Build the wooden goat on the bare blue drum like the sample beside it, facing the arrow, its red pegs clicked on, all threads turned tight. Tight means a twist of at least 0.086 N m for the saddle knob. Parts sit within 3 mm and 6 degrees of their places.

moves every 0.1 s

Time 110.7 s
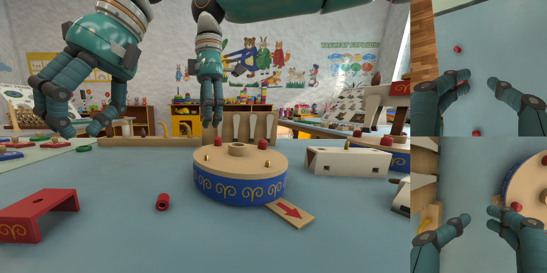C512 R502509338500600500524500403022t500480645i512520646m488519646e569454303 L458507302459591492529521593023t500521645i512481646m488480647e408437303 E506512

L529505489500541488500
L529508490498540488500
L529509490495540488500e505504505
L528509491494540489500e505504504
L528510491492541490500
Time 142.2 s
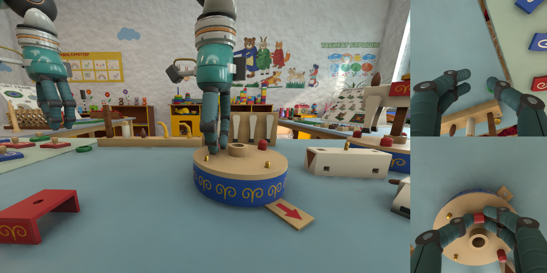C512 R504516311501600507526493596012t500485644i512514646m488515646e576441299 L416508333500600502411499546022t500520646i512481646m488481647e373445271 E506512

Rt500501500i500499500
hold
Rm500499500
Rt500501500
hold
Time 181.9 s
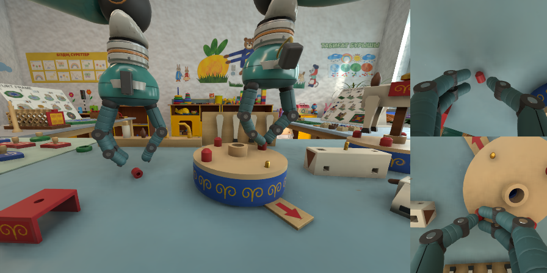C512 R527514316499600501400499503000t500491643i512508645m488506645e599453293 L469521313497600498595504532022t500520646i512481646m488481647e400444301 E506512

R501508500t500496500i500504500m500504500
Rt500495501i500505501m500506501
Rt500491502i500509502m500511502 L500500501
Rt500490503i500510502m500512503
Ri500508501m500511502
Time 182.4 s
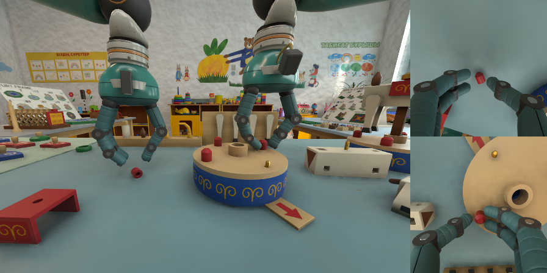C512 R527516315499600500400499503019t500481645i512517646m488517646e599454293 L469521313497600498595504532022t500520646i512481646m488481647e400444301 E506512

R500499500t500498501i500503501m500504501
R500498500m500501500
R500494500t500502500i500499500m500498500e499493499
R500490500
R500487500i500499500
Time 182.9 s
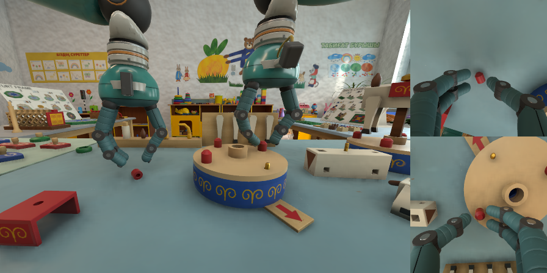C512 R523512315500600501400500503021t500481645i512519647m488519647e595451292 L465521313497600498595504532022t500520646i512481646m488481647e395443301 E506512

R500487500
R499492500
hold
R500500500
hold
L500501500
L500506501
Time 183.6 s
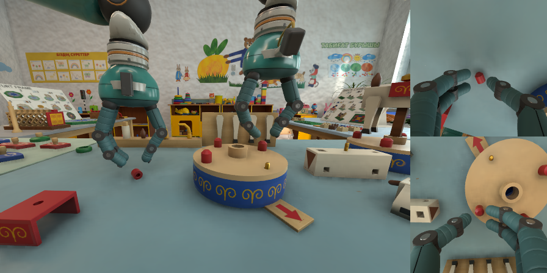C512 R523509315499600501400499503020t500481645i512518647m488518647e594450292 L465521313497600498595504532022t500520646i512481646m488481647e395443301 E506512

L500511501499499500500
L500511500
L500509500
L500508500
L500507500
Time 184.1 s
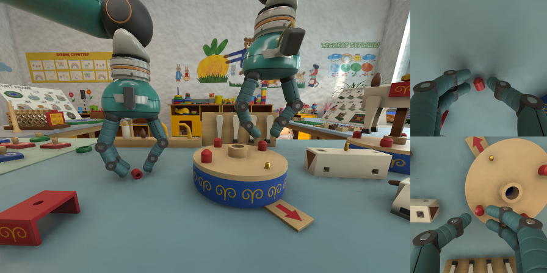C512 R523509315500600501400499503020t500481645i512518647m488518647e594450292 L465526314497600497594504533022t500520646i512481646m488481647e396446302 E506512

L500505500
Lt500501500
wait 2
L499500500
L499499500t500498500i500503500m500503500
L500499500i500502499m500503499
L500499500
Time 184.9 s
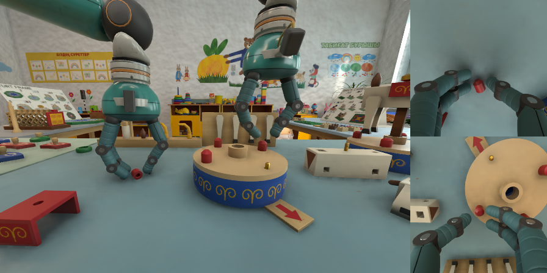C512 R523509315500600500400499503020t500481645i512518647m488518647e594450292 L465527314497600497594504533019t500519645i512482646m488482647e396446302 E506512

Lt500498500i500501500
Li500501501m500501500
Lt500498499i500500501
Li500501500m500501500
Lt500499500m500500501
Lt500499500i500502499m500501500
Lt500498501i500504500m500504500
Lt500499500i500501500m500502500
Lt500499500i500501500
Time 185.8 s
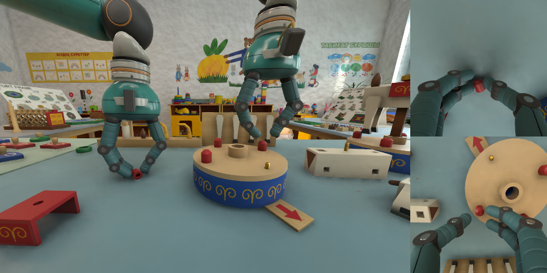C512 R523509315499600501400499503020t500481645i512518647m488518647e594450292 L465526314497600497594504533012t500515645i512486646m488486646e396446302 E506512

hold
Lt500498500i500501500m500502500
hold
L500497500
L500494500i500501500m500502499
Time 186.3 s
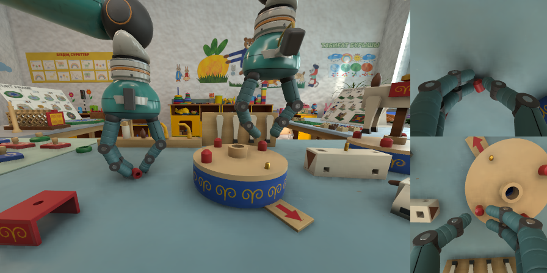C512 R523509315499600500400499503020t500481645i512518647m488518647e594450292 L465525314497600497594504533010t500514645i512486646m488486647e396446302 E506512

L500491500t500498499i500502500
L500489500
L501487500
L500486500
L500491500t500499500
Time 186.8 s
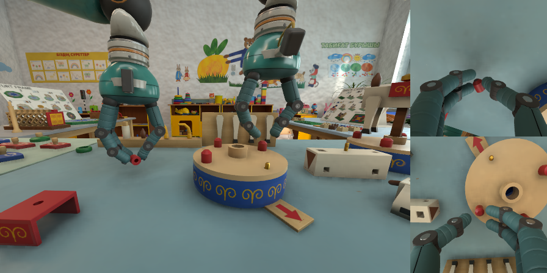C512 R523509315499600501400499503020t500481645i512518647m488518647e594450292 L465519314497600497594504533008t500513645i512488646m488487646e395443301 E506512

hold
hold
hold
R500498500
R500496500 L500500500500498501500
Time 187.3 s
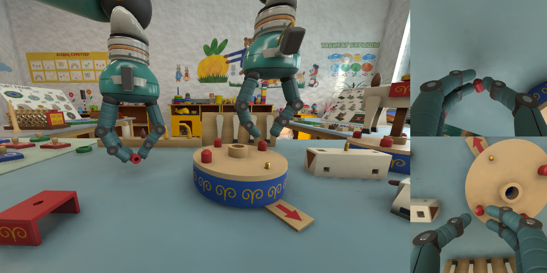C512 R523509315500600501400500503020t500481645i512518647m488518647e594450292 L465519313497600497594504533009t500513645i512488646m488487646e395443300 E506512

R501489498 L499500500502490503500
R503482495 L498499499504479506500e507492502
R504482493 L498499499505470509500
R504486492 L499500499505464511500
R502492495 L499500500504462513500
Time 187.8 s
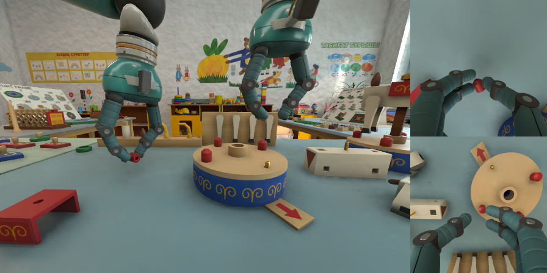C512 R529501312499600501400499503020t500481645i512518647m488518647e601447290 L468519313483598499565512575009t500513645i512488646m488487646e405441303 E506512

L498500500502461513500e525494510
L498500500500461513500
L498500500498461513500
L497501501496461513500
L497501501495462512500t500498499e512504506
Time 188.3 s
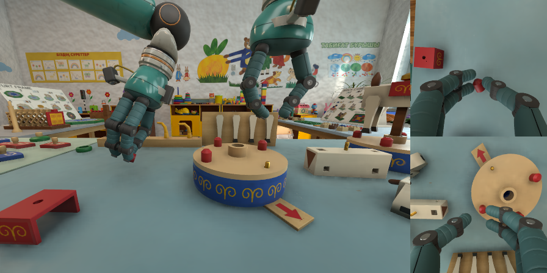C512 R529501312500600501400500503020t500481645i512518647m488518647e601446290 L467519313467591476492523597009t500513645i512488646m488487646e417440308 E506512

L497501501493462511500
L496500501491462510500
L496501501489462508500
L495501501489461507500e490508499
L495501501488461505500
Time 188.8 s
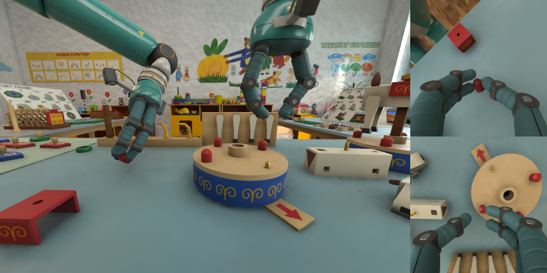C512 R529501312500600501400499503020t500481645i512518647m488518647e601446290 L465519312486578440426532559008t500513645i512488646m488486646e416445309 E506512

L495501500487462502500
L494501499487462500500
L493501499487462499500
R500500500 L493501499487462497500
L494501499488462495500
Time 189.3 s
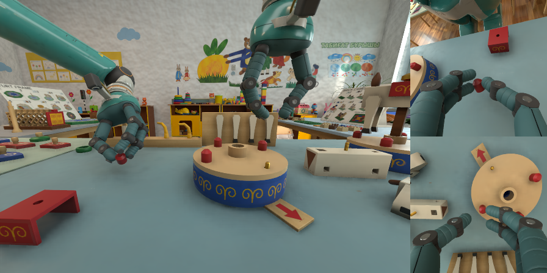C512 R529502312499600501400499503020t500481645i512518647m488518647e601446290 L463519312538560430410541486008t500513645i512488646m488486646e399451302 E506512

L494501498489462493500
L494501497489462491500e459505463
L494501496491462490500e461503458
L495502496493464490500
L496506497495472492500
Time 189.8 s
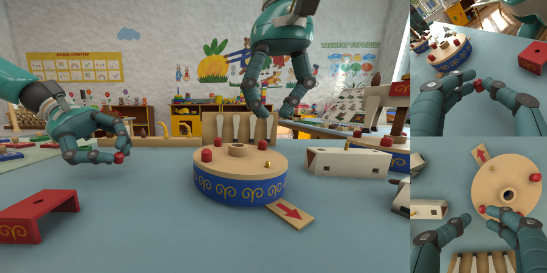C512 R529501312499600501400499503020t500481645i512518647m488518647e601446290 L460520311586539466450545426008t500513645i512488646m488486646e377454281 E506512

L497510498497481494500
L499508499498491497500
hold
L500501500500500500500
hold
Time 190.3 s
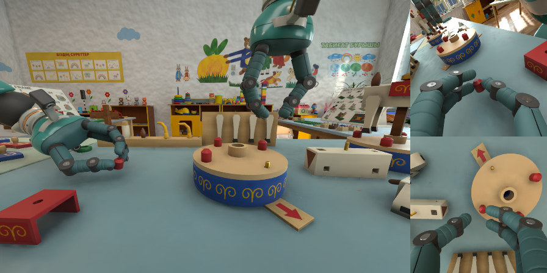C512 R529501312499600500400499503020t500481645i512518647m488518647e601446290 L460523311591535476462545420008t500513645i512488646m488486646e373456276 E506512

hold
L500501500501500500500
L500503500502501500500
L500504500502501500500
L501504500502501500500
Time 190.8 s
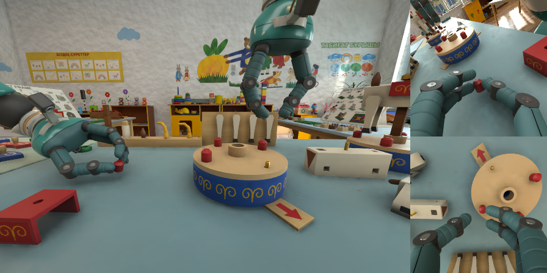C512 R529501312500600501400500503020t500481645i512518647m488518647e601446290 L460524311590535476461547421008t500513645i512488646m488486646e374456277 E506512

hold
L500501500
L500503500
L500505500
L500505500
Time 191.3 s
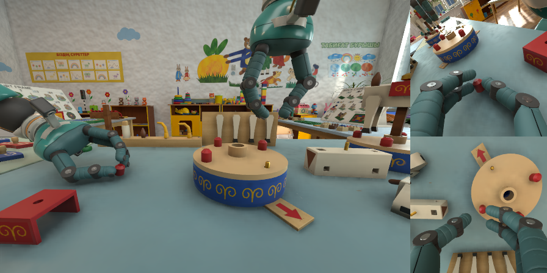C512 R529501312500600500400500503020t500481645i512518647m488518647e601446290 L460526311590536476460548422008t500513645i512488646m488486646e374457278 E506512

L500505499
hold
L500501500
hold
hold
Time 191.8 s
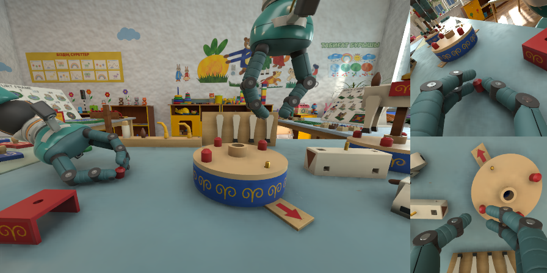C512 R529501312500600500400499503020t500481645i512518647m488518647e601446290 L460527311590535476461548422008t500513645i512488646m488486646e374457278 E506512

Lt500499500m500502500
Lm500501500
Lt500501500i500499500m500499500
Lt500502500i500497500m500498500
Lt500504500i500496500m500496500
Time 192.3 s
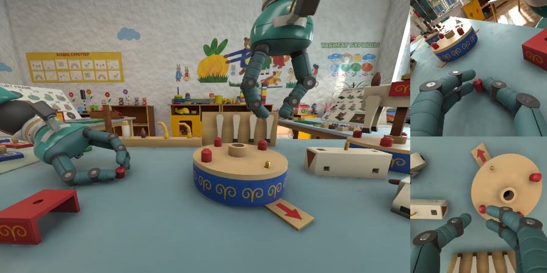C512 R529501312500600500400500503020t500481645i512518647m488518647e601446290 L460527311590536476460548422011t500514645i512487646m488485647e374457278 E506512

Lt500505500i500495500m500495500
Li500496500m500497500
Lt500503500i500496500m500498500
L500499500
L500493500t500502501
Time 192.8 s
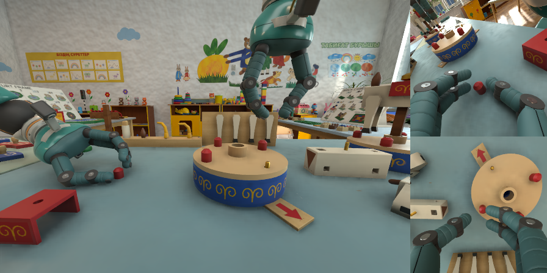C512 R529501312500600500400500503020t500481645i512518647m488518647e601446290 L460526311590536476460548422021t500519645i512481646m488481647e374457278 E506512

L500486500
L500483500
L500483500
L499484500
L500485500
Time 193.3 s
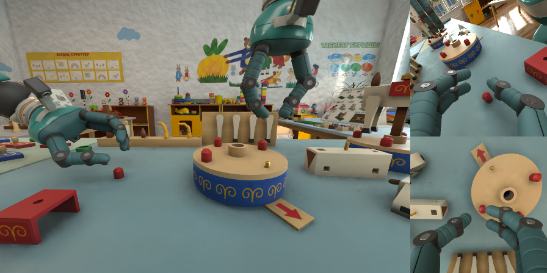C512 R529501312500600500400499503020t500481645i512518647m488518647e601446290 L460517311590536476461548422022t500521646i512481646m488481647e372454274 E506512

L500490500
hold
hold
hold
R486502500500502500500t500499500i500501500m500501500 L486498509
R470504499500505500500e474497514 L470495518
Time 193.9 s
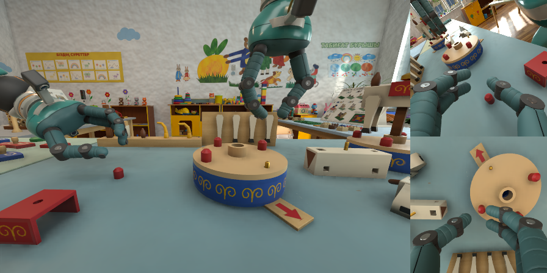C512 R527502312499600500400499504020t500481645i512518647m488518647e599447291 L458515312590536476460548422022t500521646i512481646m488481647e372454272 E506512

R455506499500507500500e461495518 L456493525
R447507498500508500500t500499500m500501500 L449492530
R445508498500509500500 L448491531e505501510
R444507499500509500500 L451491530e508501516
R444508498500509501500 L461493524
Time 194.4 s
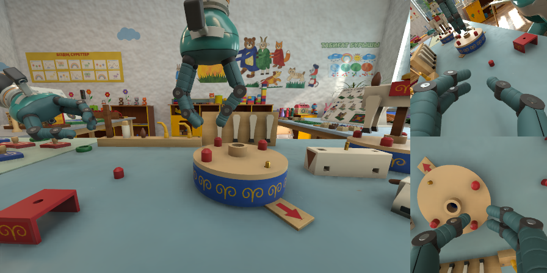C512 R498505311500600500402500520023t500479645i512519647m488519647e573445301 L431510328590536476461548422022t500521646i512481646m488481647e373454276 E506512

R445510498500509501500 L471495517
R446513499501509500500 L485497509
R447517498501509500500e447506498 L496500503
R451519498500508501500
R458519499500507501500
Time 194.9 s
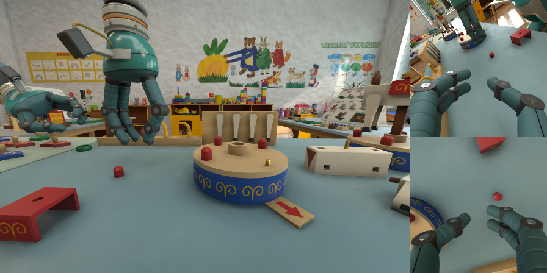C512 R469513310500600500407501536023t500479645i512519647m488520647e543449302 L423509332590535476460548422022t500521646i512481646m488481647e375455279 E506512

R473521499501505501500
R488522499 L500500500
R497513500
hold
hold
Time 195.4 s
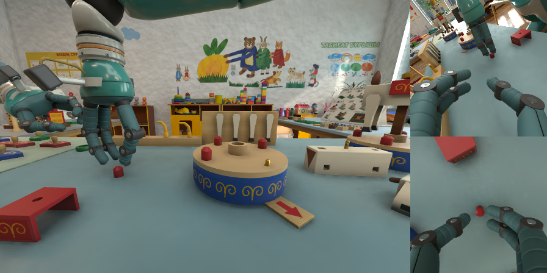C512 R461521310500600500409500540023t500479645i512519647m488520647e535455301 L423508333590536476461548422022t500521646i512481646m488481647e375455279 E506512

R501506501
R501512501i500499500
R501514500t500503499i500497499m500497499
R500512500t500503500i500496500m500496500
R500507500t500504500i500495500m500495500
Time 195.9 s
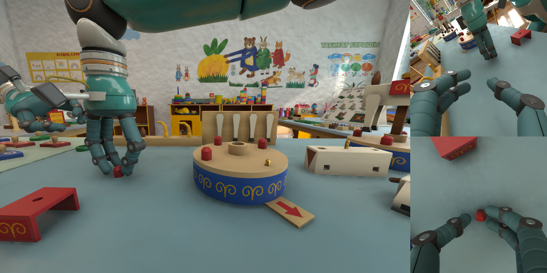C512 R461526310500600500408500540019t500481645i512517646m488518646e536458301 L423508333590536476461548422022t500521646i512481646m488481647e375455279 E506512

Rt500504500i500496500m500496500
Rt500504500i500496500m500495500
Rt500501500i500499500m500499500
Rt500502499i500497499m500498499
Rt500502500i500499500m500499500
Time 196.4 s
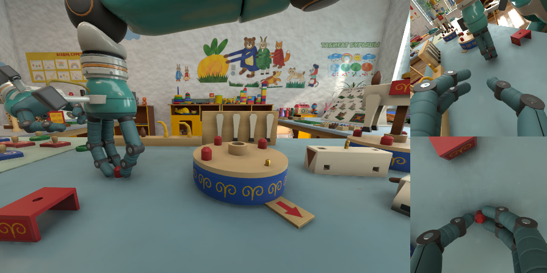C512 R461527310500600500408499540011t500485645i512513646m488513646e536458301 L423508333590536476461548422022t500521646i512481646m488481647e375455279 E506512

Ri500498500m500498500
R500498500t500502500i500498500m500498500
R500490500i500497499e500492499
R501479500t500503499i500497499m500498499e503484499
R511472497500502500500
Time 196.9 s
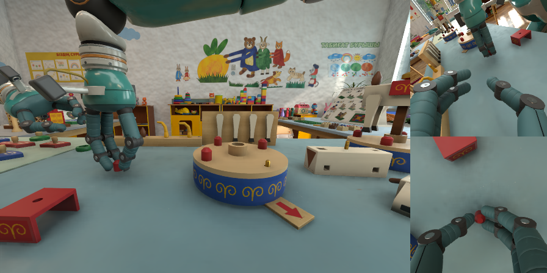C512 R462522310499600500408499540008t500486645i512512646m488512646e536455301 L423508332590536476461548422022t500521646i512481646m488481647e375455279 E506512

R523469494500504500500
R536467491500505500500
R546469488499506500500
R553477486499507500500e553481499
R557487485499507500500e555486496
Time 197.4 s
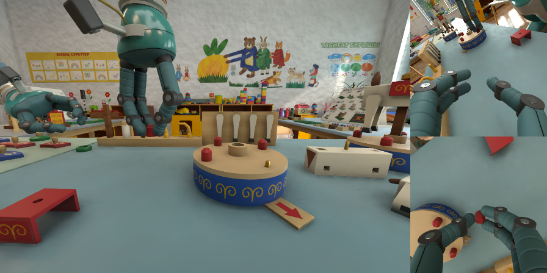C512 R483506305499600501413499550008t500487645i512512646m488511646e558444302 L423509332590535476461548422022t500521646i512481646m488481647e375455279 E506512

R559495485500507499500e558493493
R559502485499507499500e557497489
R558507485499507500500
R554510486499506500500
R541513489499505499500
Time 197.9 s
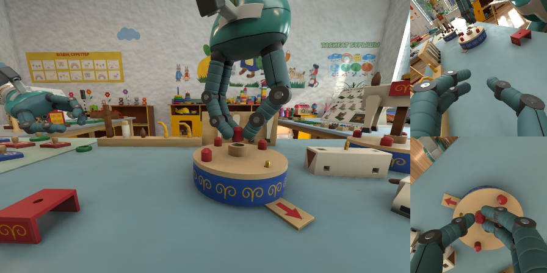C512 R514508297498600501420498560008t500487645i512512646m488511646e590443295 L423509332590536476461548422022t500521646i512481646m488481647e375455279 E506512

R526515493
R512510497500501499500
hold
R500501500
hold
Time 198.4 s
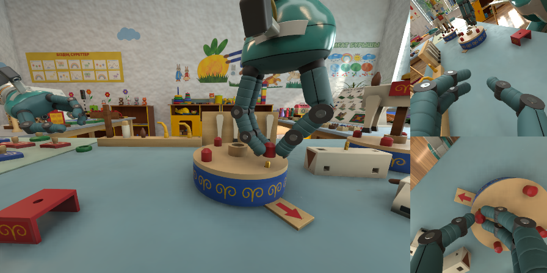C512 R521512295499600501422499562008t500487645i512512646m488511646e596445292 L423509332590536476461548422022t500521646i512481646m488481647e375455279 E506512

hold
R500502500501500501500
R499504500502500502500
hold
hold
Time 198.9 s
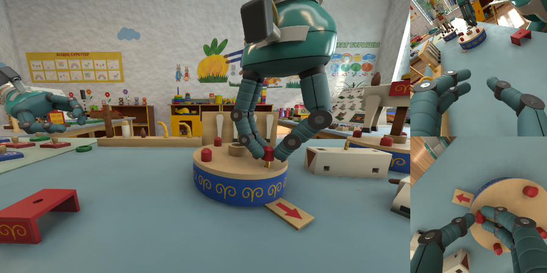C512 R521513295498600502422497562008t500487645i512512646m488511646e597446292 L423509332590536476461548422022t500521646i512481646m488481647e375455279 E506512

hold
R500501499
hold
R500502500
R500502500
R500502500
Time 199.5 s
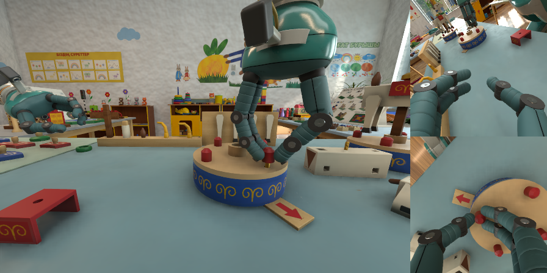C512 R521514295498600502422497562007t500487645i512511646m488511646e597447292 L423509332590536476461548422022t500521646i512481646m488481647e375455279 E506512

R500502500
R500502500
R500502500
hold
hold
Rm500500501
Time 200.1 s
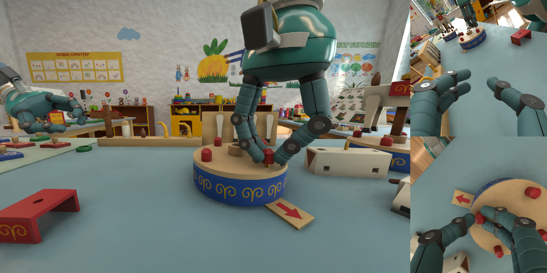C512 R521514295498600502422497562007t500487645i512511646m488511646e597447293 L423509332590536476461548422022t500521646i512481646m488481647e375455279 E506512

Rt500501500i500499500m500500501
Rt500499500i500501500m500501500
R500501500t500497500i500502500m500502499
Rt500496500i500504500m500503499
Rt500496500i500504500m500504500
Rt500498500
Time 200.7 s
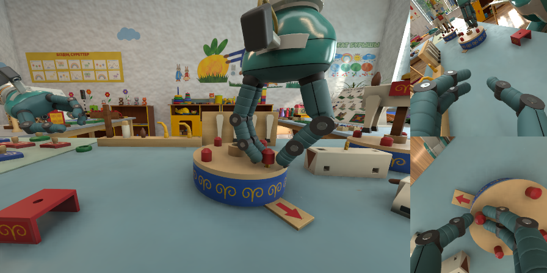C512 R521515295498600502422497562014t500483645i512514646m488514646e597447293 L423509332590536476461548422022t500521646i512481646m488481647e375455279 E506512

Rt500499500i500503500
Rt500499500m500502500
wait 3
R500498500499501499500
R500495500
R500494500499500499500
